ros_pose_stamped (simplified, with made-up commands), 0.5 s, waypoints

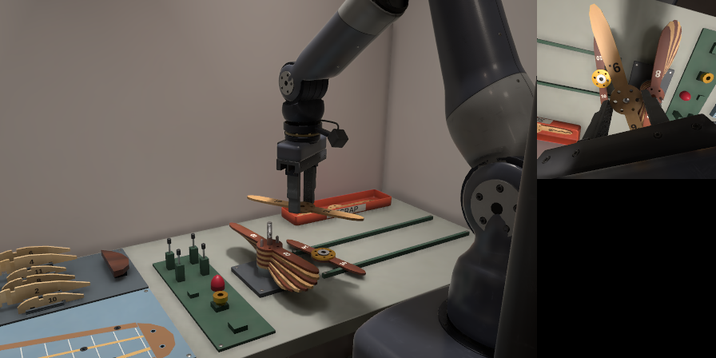R 472 40 146, 0 0 -100, -49 87 0, 48. Base. Camera -277 539 476, 83 -47 -30, -50 -87 0
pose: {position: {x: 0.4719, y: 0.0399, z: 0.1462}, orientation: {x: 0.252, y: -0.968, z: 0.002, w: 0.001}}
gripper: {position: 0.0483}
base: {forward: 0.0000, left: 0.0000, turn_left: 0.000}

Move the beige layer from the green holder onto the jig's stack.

pose: {position: {x: 0.4835, y: 0.1030, z: 0.1322}, orientation: {x: 0.093, y: -0.996, z: -0.001, w: 0.000}}
gripper: {position: 0.0424}
base: {forward: 0.0001, left: -0.0001, turn_left: 0.000}
